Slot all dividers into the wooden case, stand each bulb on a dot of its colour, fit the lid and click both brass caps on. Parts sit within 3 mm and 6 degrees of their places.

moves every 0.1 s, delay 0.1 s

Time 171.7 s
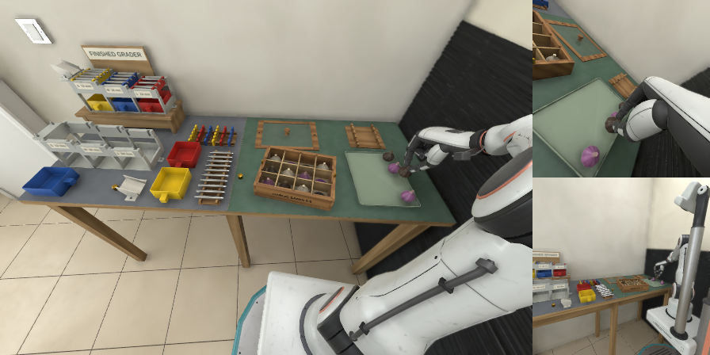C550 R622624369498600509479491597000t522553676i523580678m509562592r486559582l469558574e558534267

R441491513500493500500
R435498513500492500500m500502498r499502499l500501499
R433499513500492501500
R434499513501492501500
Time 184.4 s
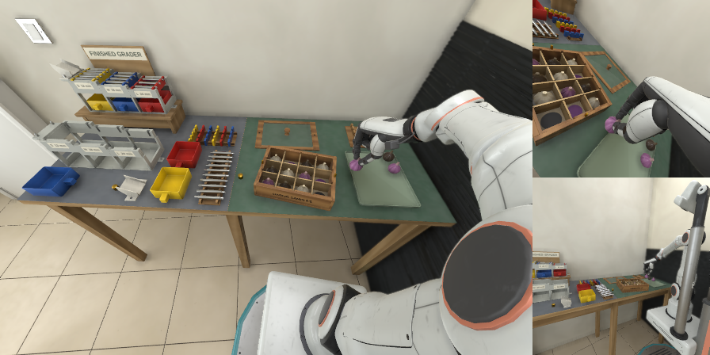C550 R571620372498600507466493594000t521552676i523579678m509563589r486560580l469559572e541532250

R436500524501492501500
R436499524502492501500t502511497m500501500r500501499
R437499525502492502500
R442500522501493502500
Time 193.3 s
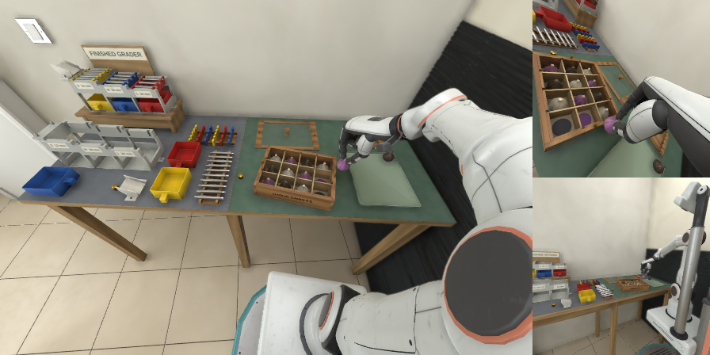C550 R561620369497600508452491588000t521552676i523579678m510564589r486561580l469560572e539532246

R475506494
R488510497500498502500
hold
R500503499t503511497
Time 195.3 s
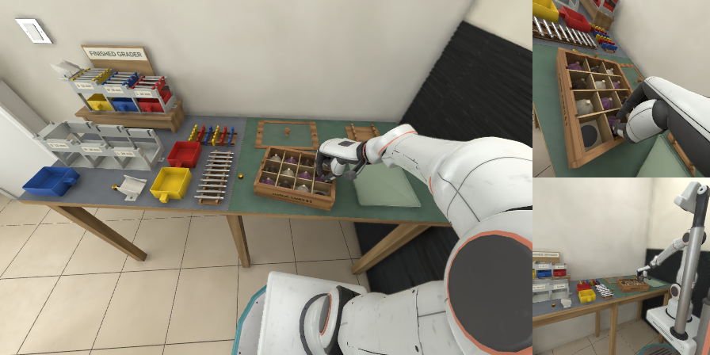C550 R551640366495600508449491585001t521551676i523581678m510564589r486561580l469560572e541532250

Rt500498500
hold
Ri499502500m500500503r500499502l500499502
Rm500501506r500500505l501496504
Ri499502500m500499506r500498505l500498506
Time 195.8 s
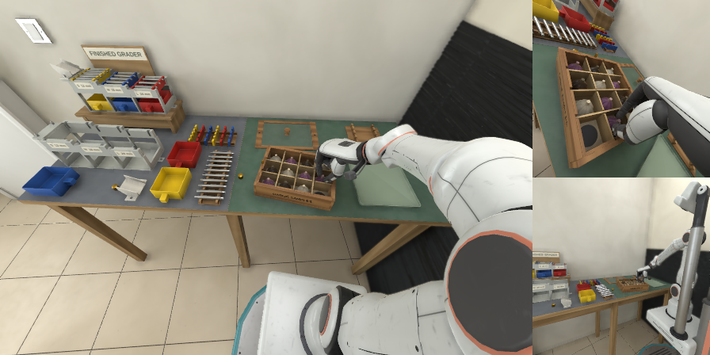C550 R551640366495600508449491585004t521548676i523583678m510564591r486561581l469559573e541532250

Rm499498510r500495506l502497506
Rm499498508r500496506l501499507
R500499500m499501505r500498505l501499506
R500493500m500500503
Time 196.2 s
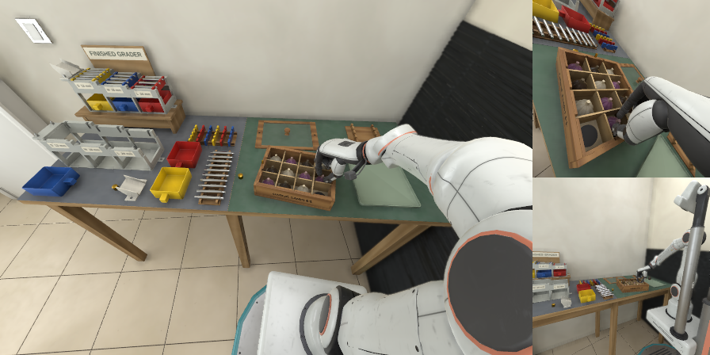C550 R551640366495600508449491585004t521548676i522585678m509562602r486556589l470555582e541532250

R501486500m500500503r500500503
R502477500
R506473501500501500500m500500502r500501502
R517480506500502500500
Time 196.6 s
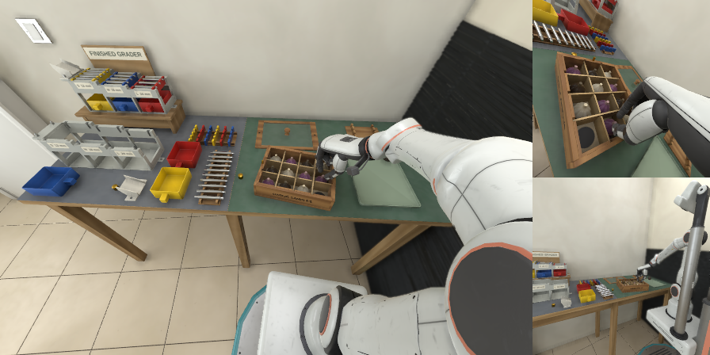C550 R551633367495600508449491585004t521548676i522585678m509562605r486556593l470555584e540532247

R530491512499503500500r500501501
R544498518499505500500
R554500523500507500500
R560500524500508500500
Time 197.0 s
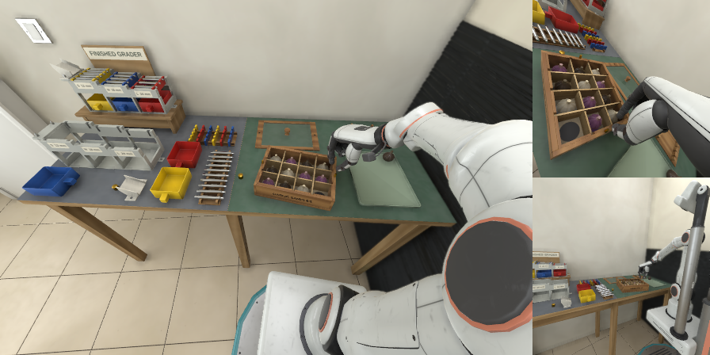C550 R566628373496600508454491588004t521548676i522585678m509562605r486557594l470555584e545532257

R563500525500508500500
R562500525501507499500
R563500526501508498500
R561500525501508499500
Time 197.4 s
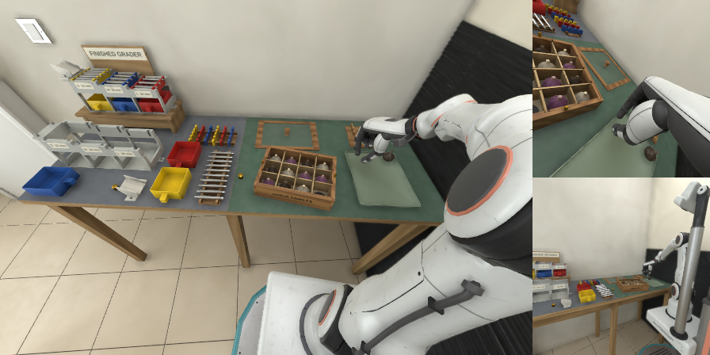C550 R593629384495600508464491593004t521548676i522585678m509562605r486557594l470555584e557535273

R562499525501508499500
R560500524501508498500
R557499524501507498500
R547501519501506498500
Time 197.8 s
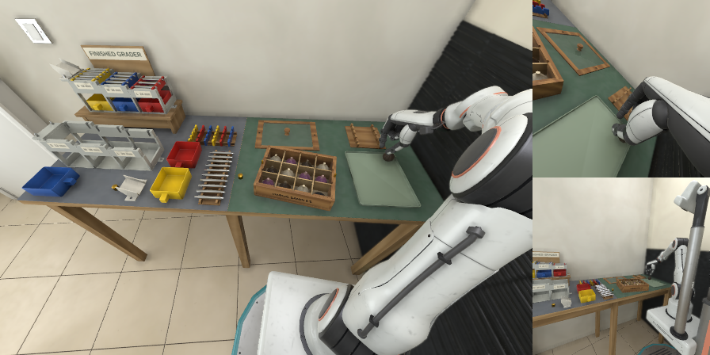C550 R619629395496600508475492596004t521548676i522585678m509562605r486557594l470555584e571543286

R536503515501505499500
R521507509
R508509504501502498500
R501506501501501498500
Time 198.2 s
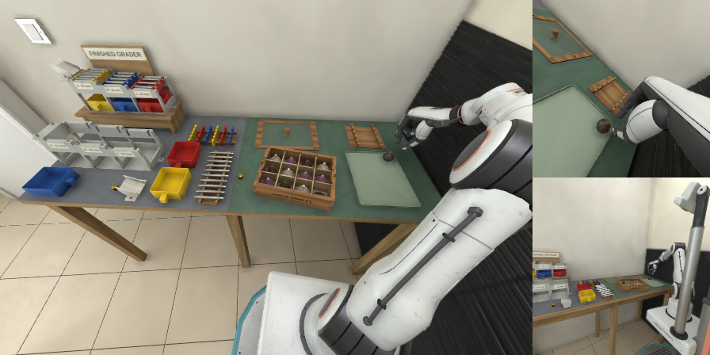C550 R633632401497600508480492598004t521548676i522585678m509562605r486557594l470555584e578548291

hold
hold
hold
hold
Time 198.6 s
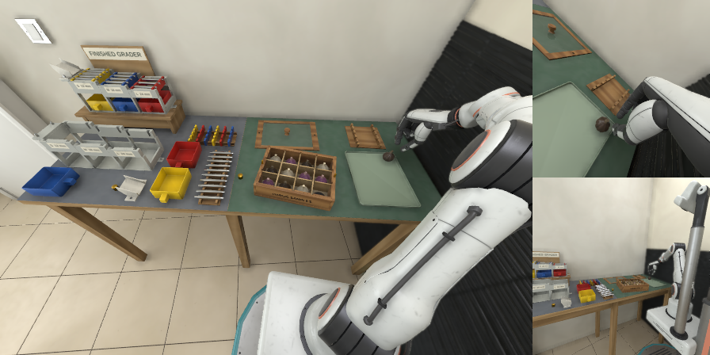C550 R633633401498600508481491598004t521548676i522585678m509562605r486557594l470555584e577548291

hold
R496503500
R493507500
R490511500
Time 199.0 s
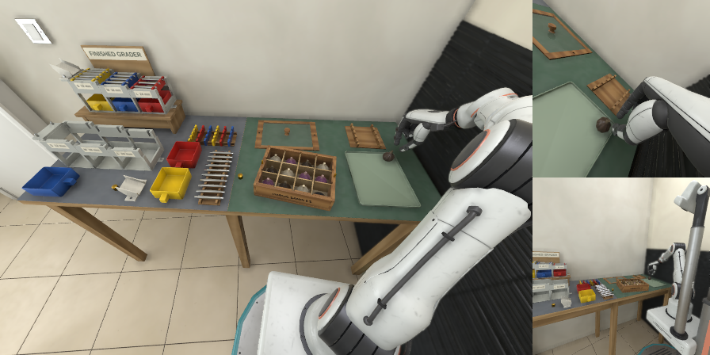C550 R632635402498600508481492598004t521548676i522585678m509562605r486557594l470555584e577548291

R489513500
R491514499
R496511499t500502500i500498500
R499506499501500500500t500504500i500496500
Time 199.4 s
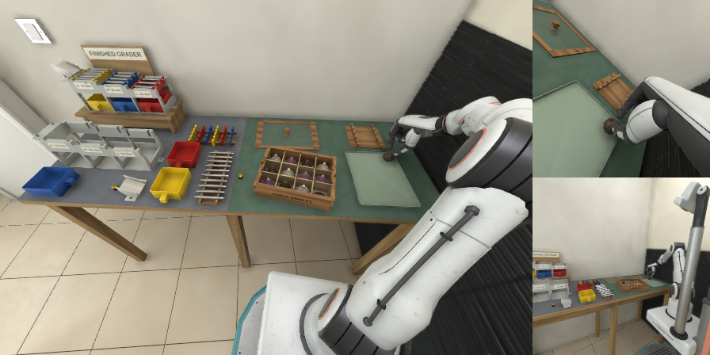C550 R629640402498600508481492598003t521549676i522584678m509562605r486557594l470555584e576548291

R500504499i500496500
Rt500504500i500495500
Rt500499500i500499500
Rt501504499i501495498m500500499r500500499l500500499
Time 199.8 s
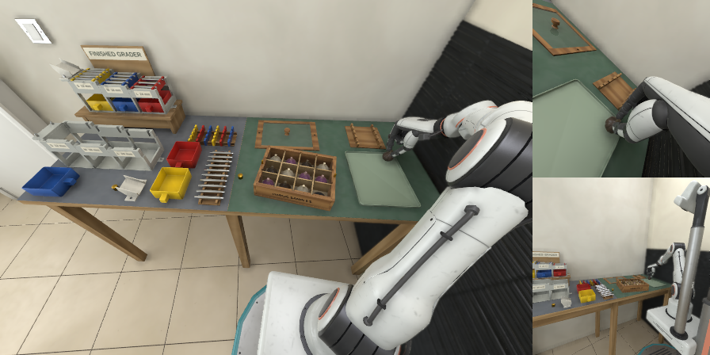C550 R629641402498600509481491598000t521551677i523581679m509562605r486557594l470555584e576548291

R499500499t501509497i501491496m500499495r500500496l501501496
Rt501512496i502489496
Rm500500495r500500496l501501496
Rm500500495r500500496l501501497
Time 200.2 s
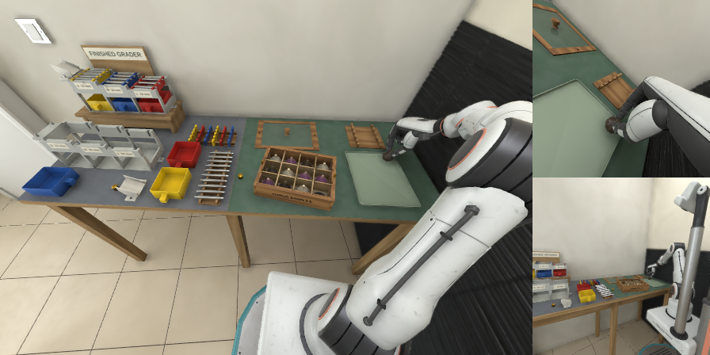C550 R629642402498600509481491598000t521553676i523580678m509562600r486557589l470556580e576548291

Rr499500496l501501497
R500495499m500500496r499501496l500501497
R500489499m500500496r500501496l500500497
R498476498m500500496r500501496l500501497
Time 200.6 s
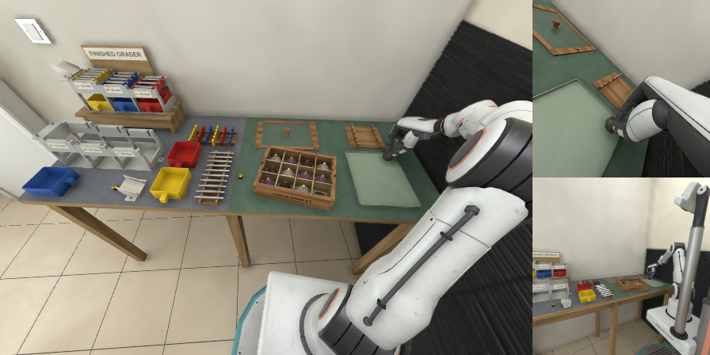C550 R629640402498600509481491598000t521553676i523580678m509562595r486558584l470558576e576547291

R495462497m500500496r500501496l500501497
R487456492500498500500m500501496
R475461484500497500500r499502498l500501498
R460473475499495500500
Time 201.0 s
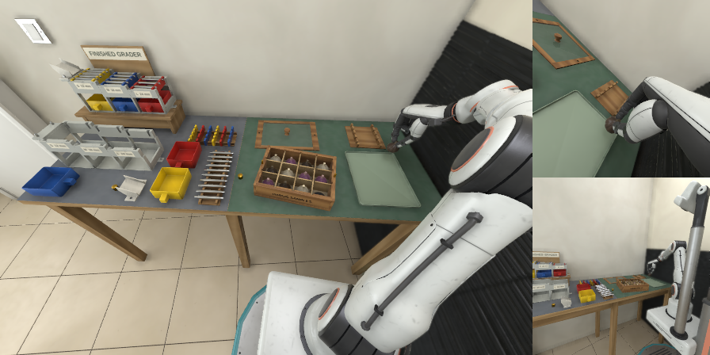C550 R623624398498600510479490597000t521553676i523580678m509563590r486559580l469559573e570542285

R447486468499493500500m500501498r499502499
R442496465499493500500
R440500462499493501500
R440500463499492501500
